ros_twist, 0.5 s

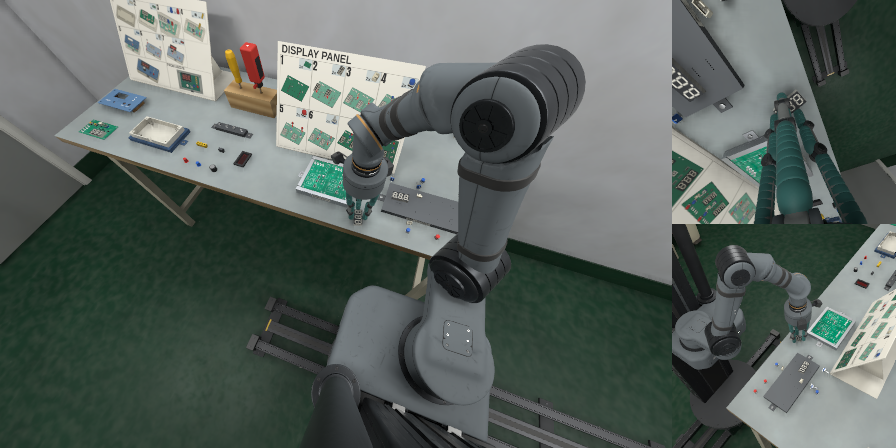R 365 249 22, 0 0 -100, -96 -29 0, 31. Base. Camera 1 190 635, 44 16 -88, 33 -94 0

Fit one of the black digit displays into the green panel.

twist: {linear: {x: 0.000, y: 0.000, z: 0.012}, angular: {x: 0.00, y: 0.00, z: 0.00}}
gripper: {position: 0.025}
cmd_vel: {linear: {x: 0.000, y: 0.000}, angular: {z: 0.000}}
